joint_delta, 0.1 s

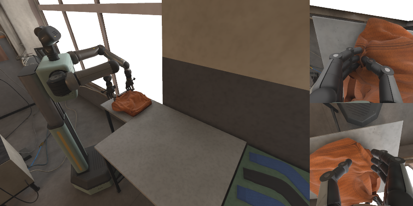R joints 94 -13 -113 94 -66 2 85, 372 126 102, 0 0 -100, -36 93 0, 47, tips 0 -33 145, 23 32 147, 0 32 147, -23 32 147. L joints 94 30 -126 79 -57 9 -100, 595 250 62, 1 0 -100, 49 -87 1, 1, tips 0 8 142, 23 -7 145, 0 -11 145, -23 -12 145. Torso joints 799. Base. Camera 294 -1173 924, 31 75 -59, 91 -41 -4

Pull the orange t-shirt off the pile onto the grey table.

R500500500500500500500513t500493500i500506500m500506500r500506500 L500500500500500500500499t500498499i500500500m500503499r500501500 B500500500
